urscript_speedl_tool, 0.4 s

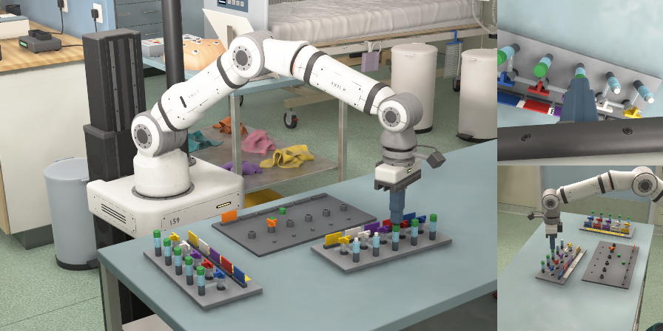R 287 655 1494, 0 100 -1, -63 -1 -77, 0. Base. Camera 1604, -1 34 94, 100 3 0

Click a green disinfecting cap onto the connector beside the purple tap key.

speedl(in_tool([-0.001, 0.000, 0.019, 0.00, 0.00, 0.00]), a=5)
rq_move(255)
set_base([0.000, 0.000, 0.000])
